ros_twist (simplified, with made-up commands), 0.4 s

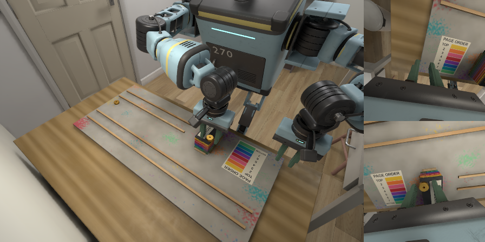R 472 110 84, 1 -1 -100, 9 -100 1, 39. L 431 332 103, 1 -1 -100, -2 -100 1, 24. Base. Camera 833 277 561, -55 -43 -72, -60 80 -2

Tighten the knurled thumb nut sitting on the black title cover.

right_twist: {linear: {x: 0.001, y: 0.000, z: -0.002}, angular: {x: -0.01, y: 0.01, z: 0.28}}
right_gripper: {position: 0.020}
left_twist: {linear: {x: 0.000, y: 0.000, z: 0.000}, angular: {x: 0.00, y: 0.00, z: 0.00}}
left_gripper: {position: 0.024}
cmd_vel: {linear: {x: 0.000, y: 0.000}, angular: {z: 0.000}}
